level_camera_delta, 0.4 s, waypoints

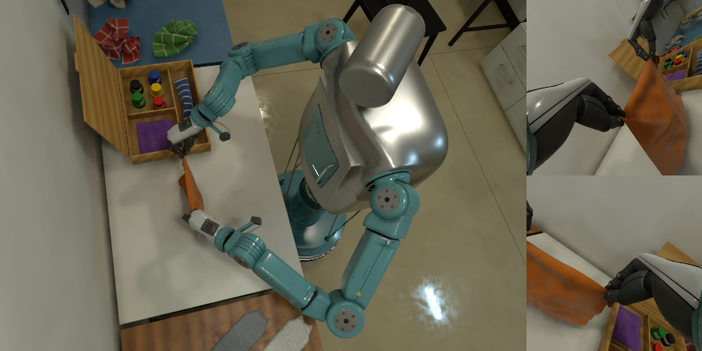R -118 1041 470, -5 98 -20, -97 -10 -24, 0, tips 15 40 125, 23 48 125, 5 48 126. L -67 1051 269, -34 90 26, 81 42 -41, 0, tips 13 -38 125, 23 -47 125, 5 -50 126. Base. Camera 1275, 11 92 36, 99 -12 0

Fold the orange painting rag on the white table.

R532520508502500498500t503523490i497488495m500492496 L532519508498502500500t504476491i496513494m500508496 B500500500
